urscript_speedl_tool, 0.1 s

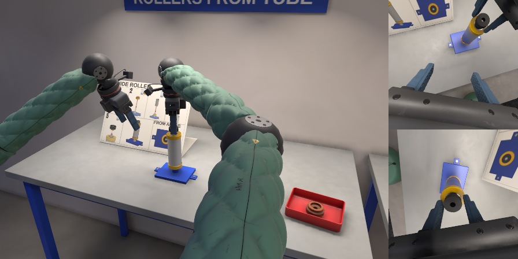R -77 437 957, -1 100 0, -4 0 100, 41. L -222 389 901, 29 93 24, 65 0 -76, 78. Base. Camera 633, 0 42 91, 100 1 0

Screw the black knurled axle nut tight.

speedl(in_tool([0.002, -0.004, 0.003, 0.02, -0.04, -2.07]), a=5) # right
rq_move(160) # right
speedl(in_tool([0.000, 0.000, 0.000, 0.00, 0.00, 0.00]), a=5) # left
rq_move(74) # left
set_base([0.000, 0.000, 0.00])
